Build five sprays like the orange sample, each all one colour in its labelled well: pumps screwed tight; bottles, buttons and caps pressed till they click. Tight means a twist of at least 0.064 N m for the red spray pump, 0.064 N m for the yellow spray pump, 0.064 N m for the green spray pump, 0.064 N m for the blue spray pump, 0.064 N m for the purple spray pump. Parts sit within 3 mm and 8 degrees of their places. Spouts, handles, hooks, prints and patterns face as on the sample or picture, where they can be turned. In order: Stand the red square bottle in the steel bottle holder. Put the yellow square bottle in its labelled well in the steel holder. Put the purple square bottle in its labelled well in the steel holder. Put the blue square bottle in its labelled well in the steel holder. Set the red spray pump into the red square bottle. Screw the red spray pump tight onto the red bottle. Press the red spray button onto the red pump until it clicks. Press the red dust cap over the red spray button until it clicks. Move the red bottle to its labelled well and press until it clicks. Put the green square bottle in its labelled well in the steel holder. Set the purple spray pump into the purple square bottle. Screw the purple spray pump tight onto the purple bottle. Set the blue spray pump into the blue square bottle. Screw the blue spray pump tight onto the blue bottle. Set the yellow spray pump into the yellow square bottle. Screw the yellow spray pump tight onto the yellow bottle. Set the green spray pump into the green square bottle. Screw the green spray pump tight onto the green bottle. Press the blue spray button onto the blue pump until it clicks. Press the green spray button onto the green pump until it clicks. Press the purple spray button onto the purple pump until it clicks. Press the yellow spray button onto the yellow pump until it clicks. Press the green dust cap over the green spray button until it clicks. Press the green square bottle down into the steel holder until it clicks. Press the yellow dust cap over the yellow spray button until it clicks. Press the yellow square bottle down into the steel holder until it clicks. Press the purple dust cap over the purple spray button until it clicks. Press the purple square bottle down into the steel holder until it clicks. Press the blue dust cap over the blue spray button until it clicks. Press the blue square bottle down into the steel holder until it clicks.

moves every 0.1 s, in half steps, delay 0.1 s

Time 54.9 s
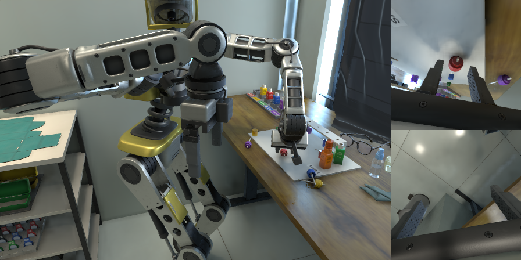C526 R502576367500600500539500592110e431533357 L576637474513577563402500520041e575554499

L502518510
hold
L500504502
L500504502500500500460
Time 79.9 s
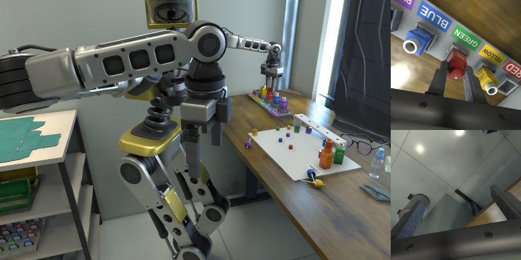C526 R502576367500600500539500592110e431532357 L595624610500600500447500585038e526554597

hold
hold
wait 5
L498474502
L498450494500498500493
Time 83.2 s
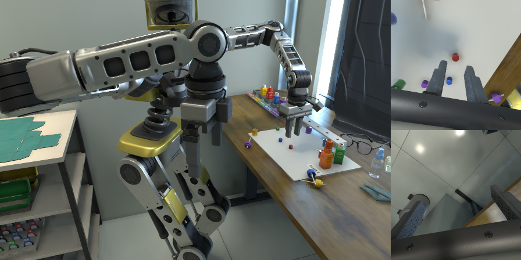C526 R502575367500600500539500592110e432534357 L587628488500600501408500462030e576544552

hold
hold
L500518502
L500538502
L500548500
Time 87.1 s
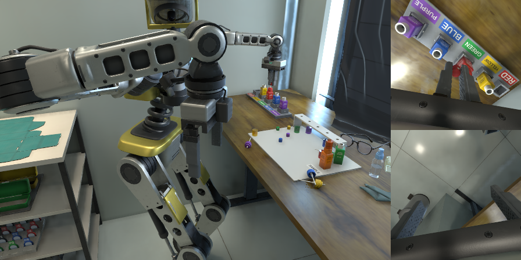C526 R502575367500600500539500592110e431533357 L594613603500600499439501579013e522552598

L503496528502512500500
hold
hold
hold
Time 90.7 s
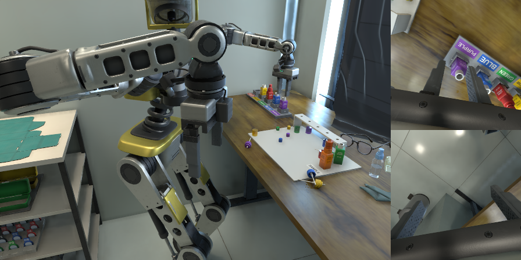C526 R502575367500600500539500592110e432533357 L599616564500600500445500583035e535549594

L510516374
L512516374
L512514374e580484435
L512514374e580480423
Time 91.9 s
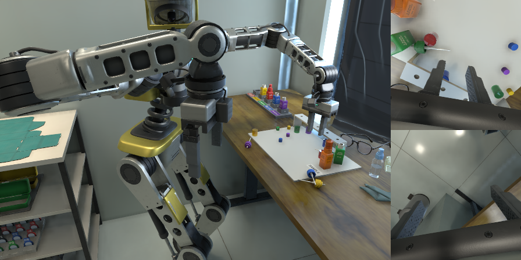C526 R502576367500600500539500592110e432533357 L607625482500600500444500583035e578545544

L504504444
L503502472
hold
hold
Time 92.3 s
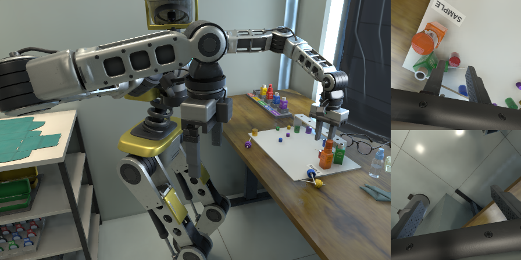C526 R502576367500600500539500592110e432533357 L608626469500600500444500583035e580547532

hold
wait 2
L502498500
hold
hold
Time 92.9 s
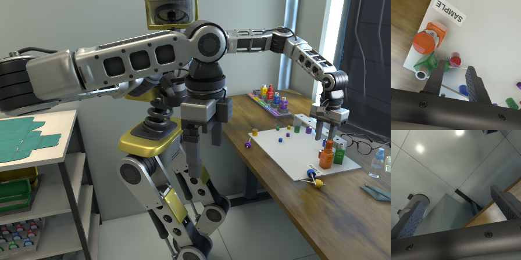C526 R502576367500600500539500592110e432533357 L608625469500600500444500583035e580547532

hold
L500520502
L498540502
L498550502e500518488
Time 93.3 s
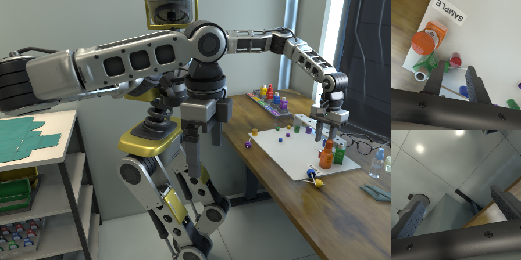C526 R502576367500600500539500592110e432533357 L608628470500600500444500583035e580548532

L500548500
L500542500
L500532500
L500518500
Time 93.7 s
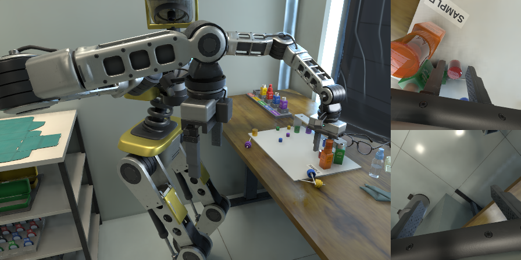C526 R502576367500600500539500592110e432533357 L608638470500600500444500583035e580553529

hold
L500500500
L500498500500500500465
hold
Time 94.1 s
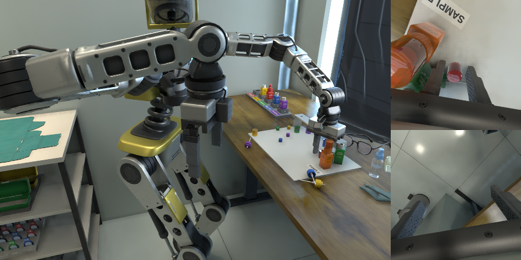C526 R502576367500600500539500592110e431533357 L608639470500600500444500583034e580554529

L500500500
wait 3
L500480504500498500500
L500458514500496500500
L497450544500490500500
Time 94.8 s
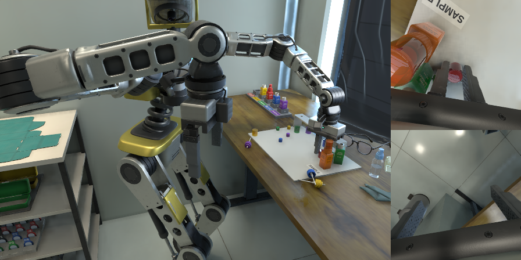C526 R502576367500600500539500592110e431533357 L608638470500600500444500583023e580553530

L494454578500482500500
L491458606500476500500
L490462618500474502500
L488464624500472502500
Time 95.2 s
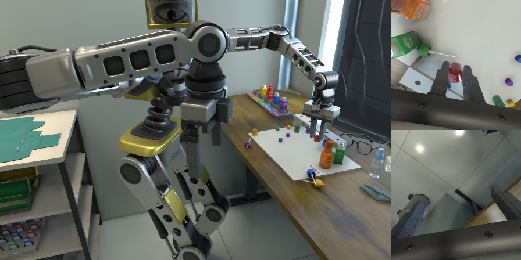C526 R502576367500600500539500592110e432533357 L607627485501600500434501575023e578546546

L488466626502472502500
L490468626502472500500
L490470626502472500500e431494592
L488468626500470502500e423498586
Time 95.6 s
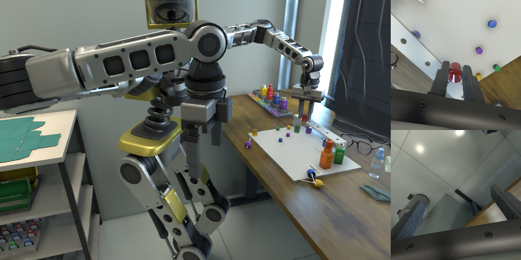C526 R502576367500600500539500592110e431533357 L604620512501600500420501560023e566544570

L488468626500470502500
L490470626502472500500
L490470626502472500500
L490472626502472500500
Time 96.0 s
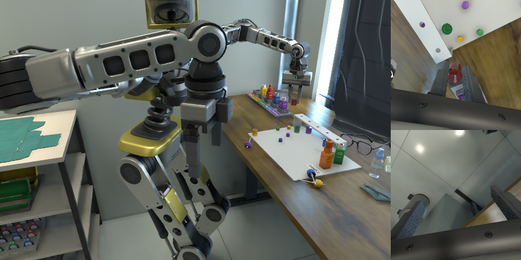C526 R502576367500600500539500592110e432533357 L602613540500600499409501541023e548545587

L490478628500472500500
L490484628500470500500
L490490630502470500500e445524518
L490496630502472502500
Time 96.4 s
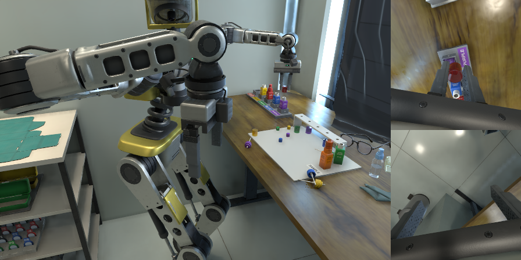C526 R502576367500600500539500592110e432533357 L599608568501600499402501520023e532549596

L490502628500472500500
L490506618502472500500
L491508606502476500500
L493506582502482500500
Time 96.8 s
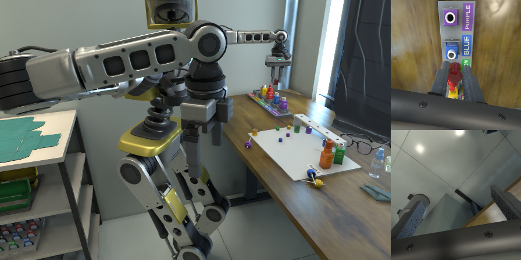C526 R502575367500600500539500592110e432533357 L596608595500600499400500498023e524553598

L496504558502486500500
L499502530
hold
hold
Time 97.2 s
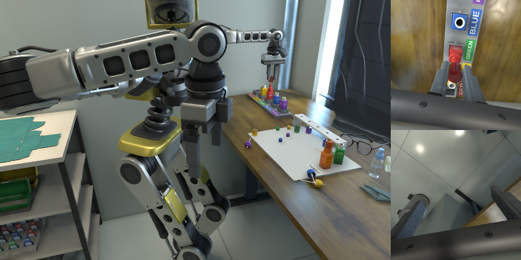C526 R502576367500600500539500592110e432533357 L595609608500600500401500488023e524552598

hold
hold
hold
L500512498e500506500
L500524498e500510498
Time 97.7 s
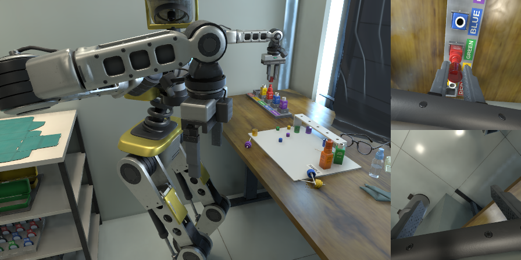C526 R502576367500600500539500592110e432533357 L595609608500600500401500488023e524552598

L500526500e500504500
L500524500
L498526500
L500522500
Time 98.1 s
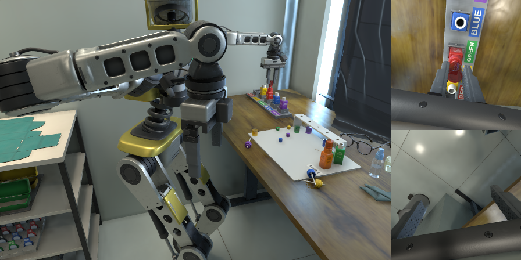C526 R502576367500600500539500592110e432534357 L595614608500600500401500488023e524553598

L498522502
L500520504
L498520504
L496526506
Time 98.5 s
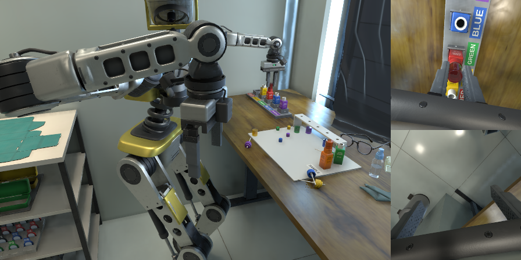C526 R502576367500600500539500592110e432534357 L595618608500600500401500488023e524553598

hold
hold
L500514504
L502504500
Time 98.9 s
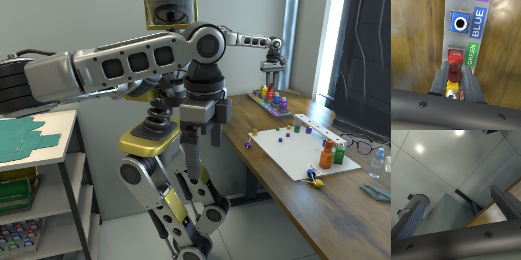C526 R502576366500600500539500592110e432534357 L595618608501600500401501488023e525553598

L502502500
L500502500500500500522
hold
hold
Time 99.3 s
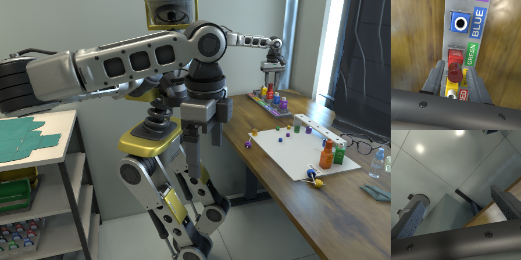C526 R502576367500600500539500592110e432534357 L595618608500600500401500488045e525553598

hold
hold
L502514502508494500500
L500528506518490503500
L498536508524488505500
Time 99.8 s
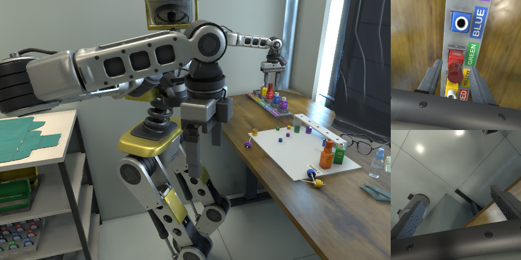C526 R502575367500600500539500592110e432534357 L595619609500600502401500486045e525552598

L500538508522486503500
L500536506516490503500
L500530502510494502500
L500516502
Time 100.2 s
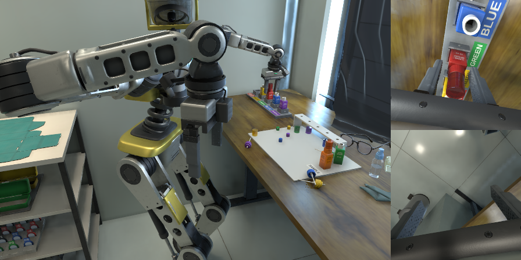C526 R502576367500600500539500592110e432534357 L595627610496598517403500478045e529551597

hold
hold
L500500500500500500460
L500500500500500500460
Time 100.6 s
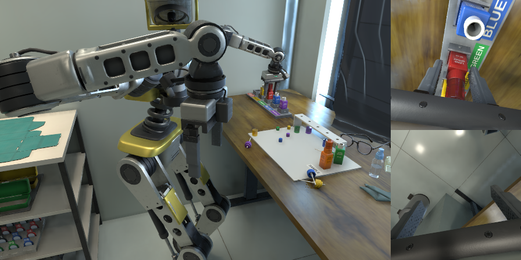C526 R502576367500600500539500592110e432534357 L595629610495598519403500477045e530551596

L500500500500500500460
L500500500500500500490
L500500500500500500490
L500500500500500500490
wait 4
L500490500
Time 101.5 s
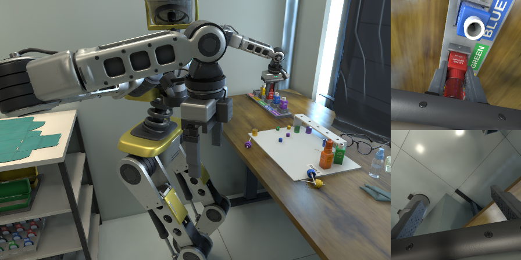C526 R502576367500600500539500592110e432534357 L595630610495598519403500476027e530551596

L500478500
L500472500
L500470500
L500466500
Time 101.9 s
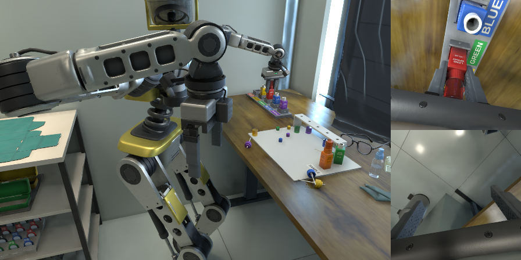C526 R502576367500600500539500592110e432534357 L595625610495598519403500476027e528551597

L498456504e486512502
L495440518e486512504
L493430534
L484438568
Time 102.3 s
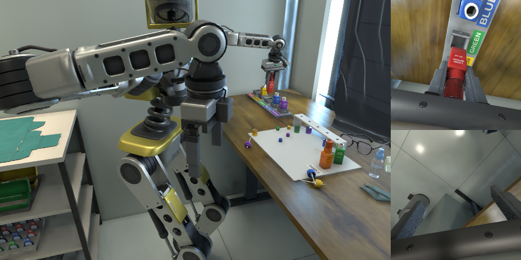C526 R502576367500600500539500592110e432533357 L594614613496598519403500477027e525553597

L477456595
L473488609
L475514607
L481542587
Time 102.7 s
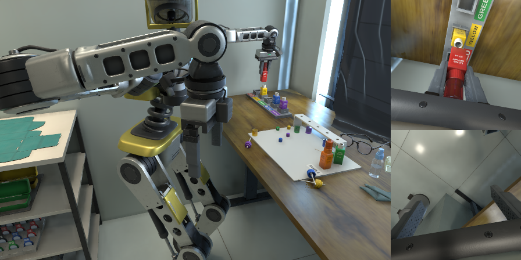C526 R502576367500600500539500592110e432533357 L589607633495598518403500476027e524552598

L488560562
L495558536
L497546516e516506495
L500526504
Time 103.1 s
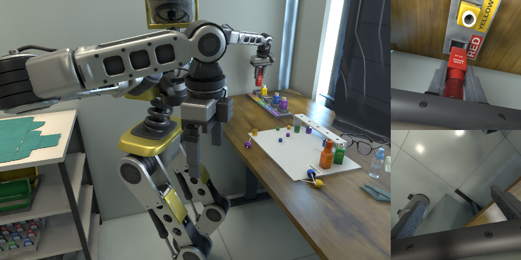C526 R502575367500600500539500592110e431533357 L586618645495598519403499476027e529551597

hold
hold
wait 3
L498500498
hold
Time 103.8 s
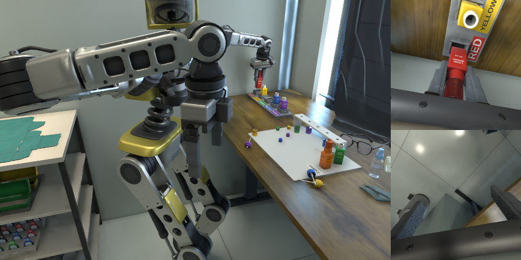C526 R502576367500600500539500592110e432533357 L587620645495598519403500476027e530552596

hold
hold
L500508502
L500514504
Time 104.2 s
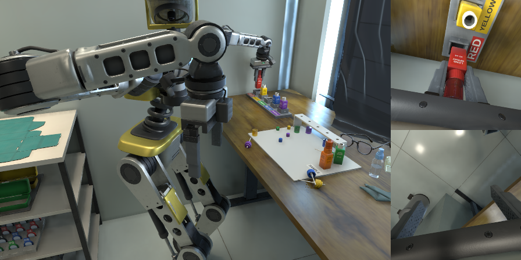C526 R502576367500600500539500592110e432533357 L586620645495598519403500476027e529552596

L500520502
L500522502
L500522502
L500522500
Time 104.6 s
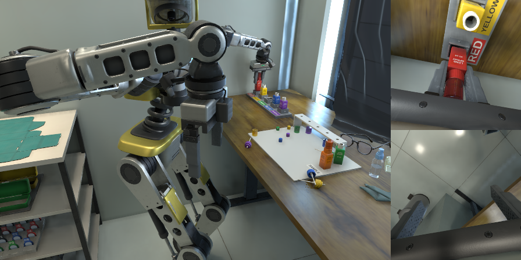C526 R502576367500600500539500592110e432533357 L586624645495598519403500476027e531552596

L500522500
L500520500
L500512500
hold
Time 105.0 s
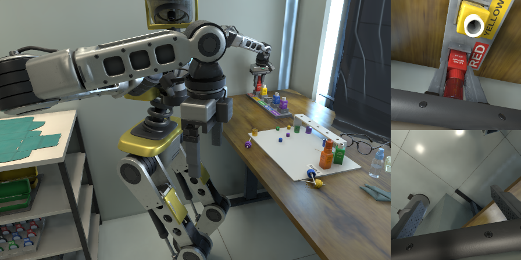C526 R502576367500600500539500592110e432533357 L586629645495598519403500476027e534551595

hold
L498510502
L496518504
L494524506
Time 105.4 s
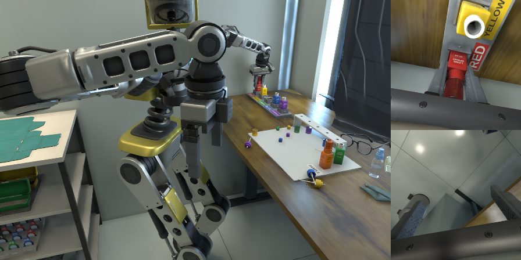C526 R502576367500600500539500592110e432533357 L586629645496598519403500476027e535551594

L494530506
L494530508
hold
hold
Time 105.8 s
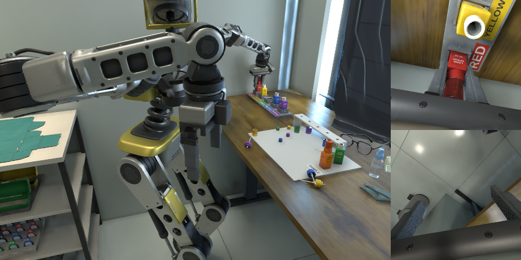C526 R501576366500600501539499592110e432533357 L586630645496598519403500476027e538550593

hold
L496518502
L498504500
L498502500
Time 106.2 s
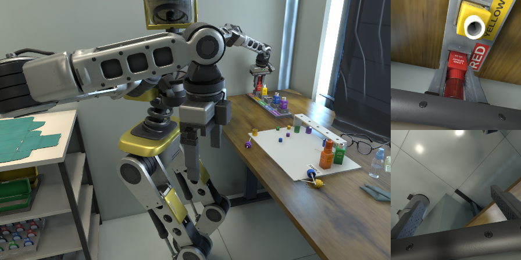C526 R502576366500600500539500592110e432533357 L586630645495598519403500476027e537551594

L498502500500502500517
hold
hold
hold
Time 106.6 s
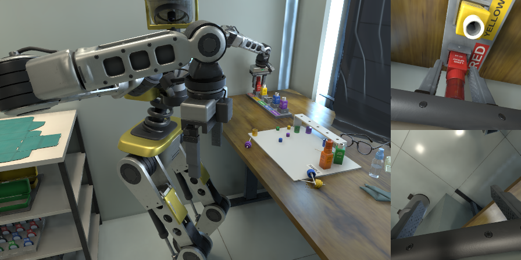C526 R502576367500600500539500592110e432533357 L586630645496598519403500477044e534551595

L500494500
L500472500
L500446498e474494511
Re500500500 L500422496e472494513
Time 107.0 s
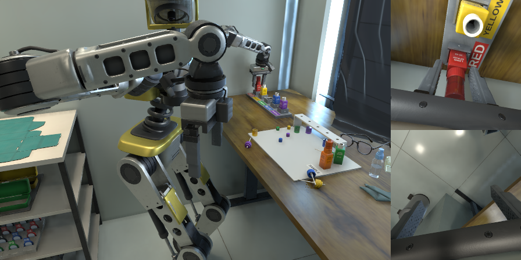C526 R502575367500600500539500592110e432533357 L586627645495598519403500477044e533551595

L502412486
L508434446498504500500
L517464402496510500500
L522490379496512500500
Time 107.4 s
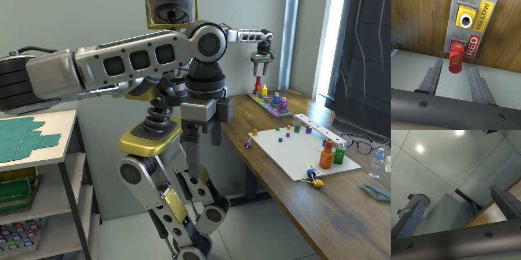C526 R502575367500600500539500592110e432533357 L587611640496598518402500478044e525550598

L522502371496514500500e488504504
L522508369496514500500e500506500
L522510369494512500500e514506496
L522512367494512500500
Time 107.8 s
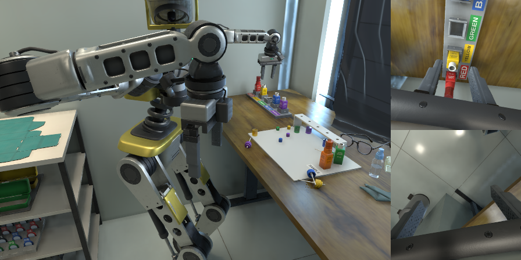C526 R502576367500600500539500592110e432533357 L592610614498599517401501488044e521551599

L522512367494514502500
L522512369494514502500
L522510371494514500500
L520508371494512500500
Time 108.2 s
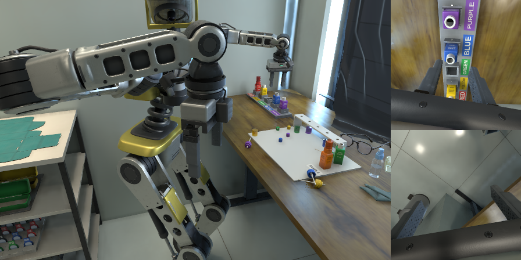C526 R502576367500600500539500592110e432533357 L597612585500599514400500498044e528550597

L520508373494512500500
L522510373494514500500
L522510373496514502500
L522508371496512502500
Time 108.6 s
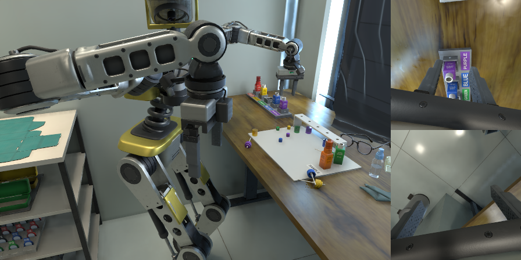C526 R502576367500600500539500592110e432533357 L602614557501599510400500508044e542547591

L522506373496512500500e576486438
L522508375494514500500e574482430
L522508373494514500500e573490422
L522508373496512500500
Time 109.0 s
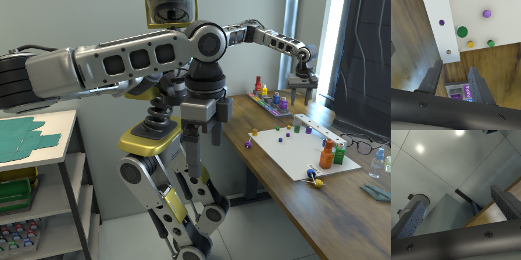C526 R502575367500600500539500592110e432533357 L607616529501600507402500518044e560544578

L520506373496512500500
L520506373494514500500
L522508373494514502500
L522508375496512502500
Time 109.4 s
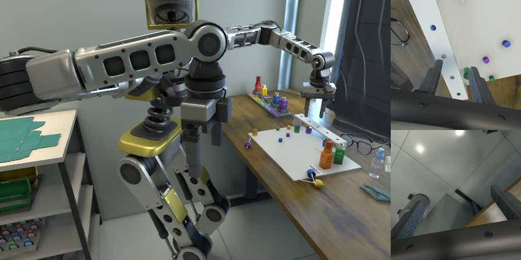C526 R502575367500600500539500592110e432533357 L612617501501600504404500527044e573545558

L520506375496512500500
L520506383496512500500
L517506396496512500500
L512504422496508500500
